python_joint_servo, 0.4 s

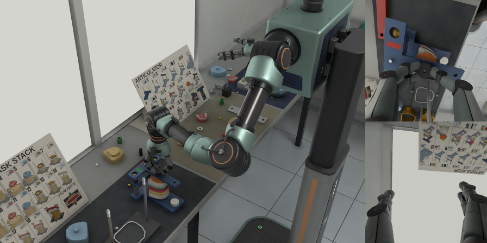R joints -30 9 138 0 -32 -89, 473 -244 1135, 97 4 -25, -7 99 -12, 126, tips 0 -75 146, 12 74 147, -12 74 147. L joints -14 50 110 48 -88 23, 359 425 948, 0 0 -100, -99 -14 0, 17, tips 0 16 144, 12 -19 146, -12 -17 146. Torso joints 867. Base. Camera -378 1319 2019, 47 -66 -59, -82 -58 0
right.servo_j([-0.524, 0.151, 2.403, -0.007, -0.554, -1.554])
right.gripper.move(0.126)
right.move_thumb(0.000, -0.075, 0.146)
right.move_index(0.012, 0.074, 0.147)
right.move_middle(-0.012, 0.074, 0.147)
left.servo_j([-0.251, 0.874, 1.916, 0.834, -1.544, 0.402])
left.gripper.move(0.017)
left.move_thumb(0.000, 0.016, 0.144)
left.move_index(0.012, -0.019, 0.146)
left.move_middle(-0.012, -0.017, 0.146)
torso.move(0.867)
base.move(0.000, 0.000, 0.000)

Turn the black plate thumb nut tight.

right.servo_j([-0.523, 0.150, 2.404, -0.006, -0.556, -1.555])
left.servo_j([-0.249, 0.868, 1.907, 0.833, -1.542, -0.508])
left.gripper.move(0.002)
left.move_thumb(0.000, -0.019, 0.124)
left.move_index(0.012, 0.010, 0.133)
left.move_middle(-0.012, 0.010, 0.133)
